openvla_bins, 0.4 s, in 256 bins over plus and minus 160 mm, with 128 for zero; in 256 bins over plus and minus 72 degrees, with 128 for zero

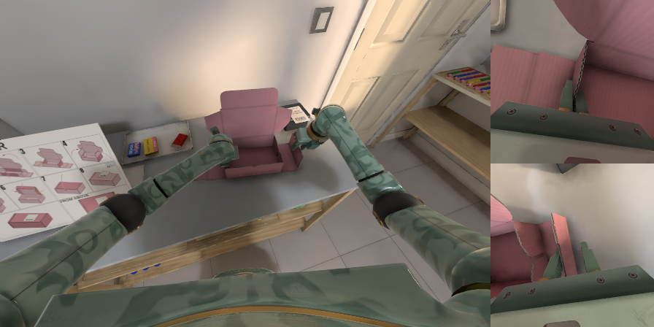R 224 -68 690, -17 32 93, 98 -4 20, 33. L -88 -25 706, -7 9 99, 99 -11 8, 2. Base. Camera 1356, 0 -58 -81

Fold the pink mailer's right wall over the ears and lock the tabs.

128 128 129 128 128 128 0 128 128 128 128 128 128 1 128 128 128
